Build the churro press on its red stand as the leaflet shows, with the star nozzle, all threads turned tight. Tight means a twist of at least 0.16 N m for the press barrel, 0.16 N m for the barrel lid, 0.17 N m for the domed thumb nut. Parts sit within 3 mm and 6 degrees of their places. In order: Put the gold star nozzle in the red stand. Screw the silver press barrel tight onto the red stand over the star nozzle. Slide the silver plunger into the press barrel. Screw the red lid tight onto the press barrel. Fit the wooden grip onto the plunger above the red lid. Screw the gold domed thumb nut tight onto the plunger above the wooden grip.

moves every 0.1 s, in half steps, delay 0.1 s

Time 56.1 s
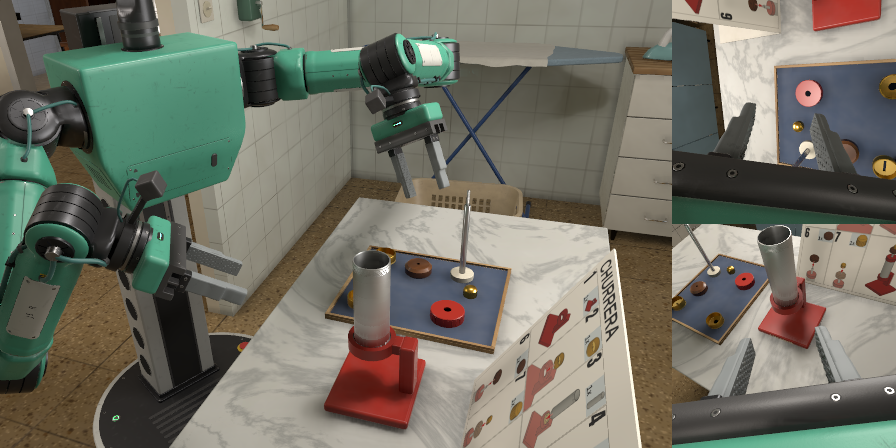C528 R466602403583553520523500403059e368644419 L537597462530584455418547533050e552572576

L541520578445428529500
L541524578443432533500
L540530576443436534500
L539548579447446532500
L536564573458458527500
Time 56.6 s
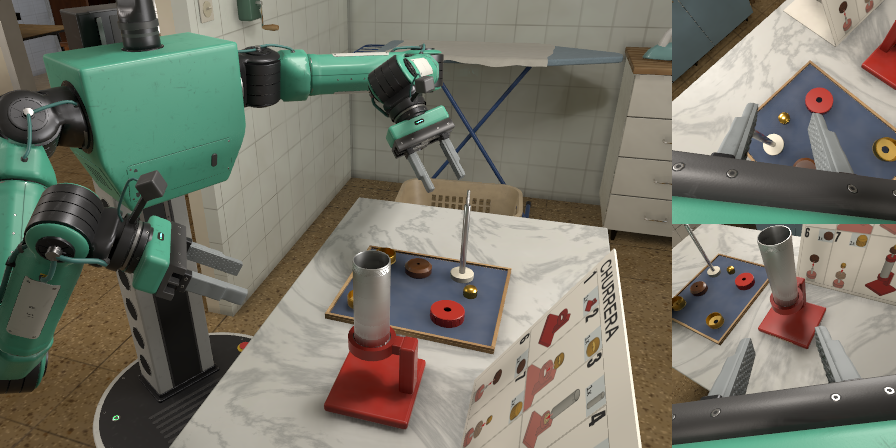C528 R467602403583553519523500403059e368644419 L548604481541568439410522463050e548581603

L523566549475476518500
L509558522489490508500
L500536504
L498512501
hold
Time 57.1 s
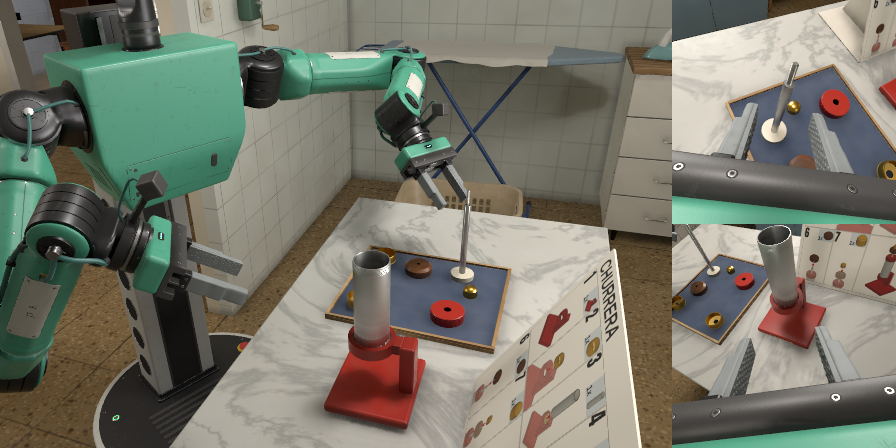C528 R467602403583553519523500403059e368644419 L553619492545560434418499443050e541584621

hold
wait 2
L496498497
hold
L497496499
hold
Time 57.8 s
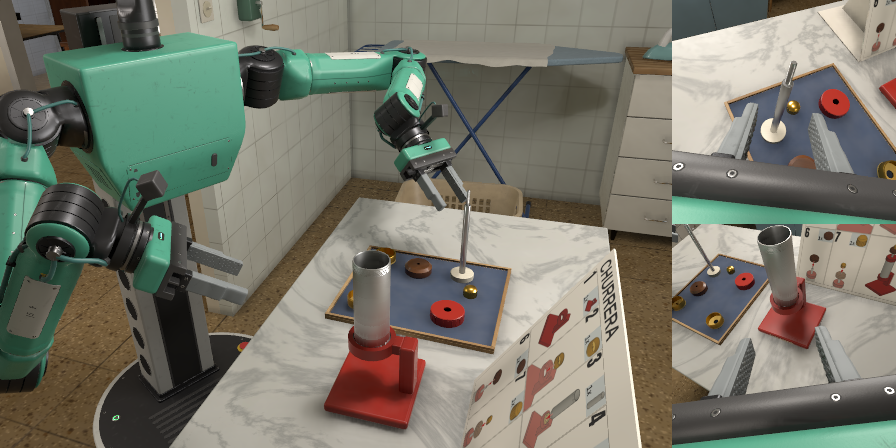C528 R467602403583553519523500403059e368644419 L553619492545560434418499443050e541584620

hold
L509504486
L522510473
L525512466e515508465
L522510468
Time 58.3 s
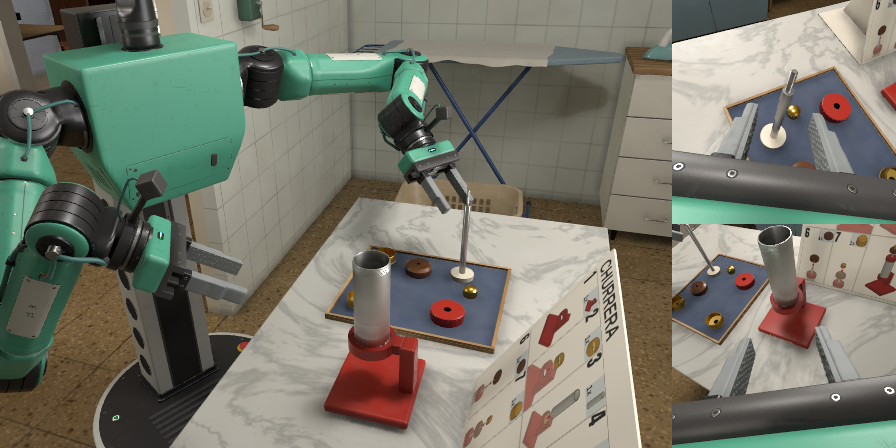C528 R467602403583553519523500403059e368644419 L557620488545560434418499443050e543586616

L516506471
L511506478500500500460
L505502488500500500460
L501498497499500498460
L498496501499500498473
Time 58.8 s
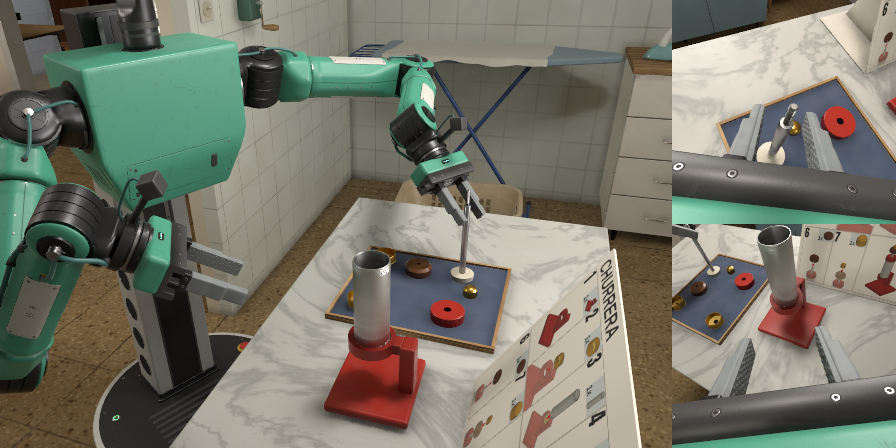C528 R467602403583553519523500403059e368644419 L560622482545561434418499443016e545588611

hold
hold
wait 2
L493470495
L484440486500502500500
L465422469502504499500
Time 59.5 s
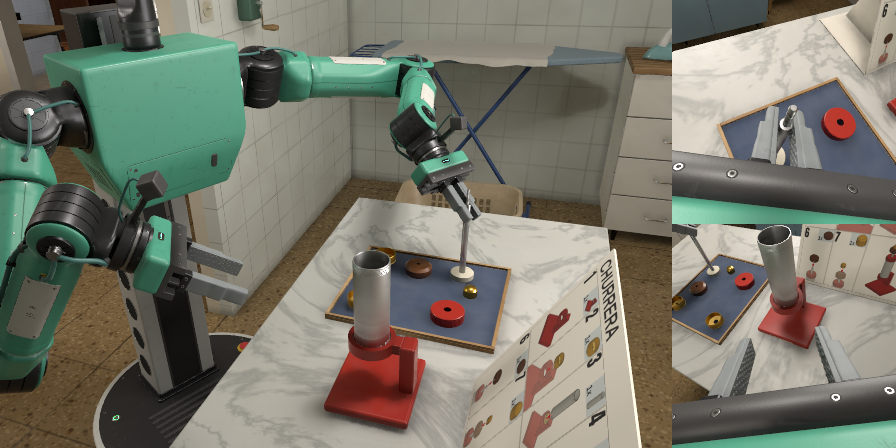C528 R467602403583553519523500403059e368644419 L560619482545560434418500443012e546587609

L450418452502508499500
L440422441500510500500e523480429
L435428437501514502500e522480421
L432432436500514500500e517484412
L432434436500514500500e513484409
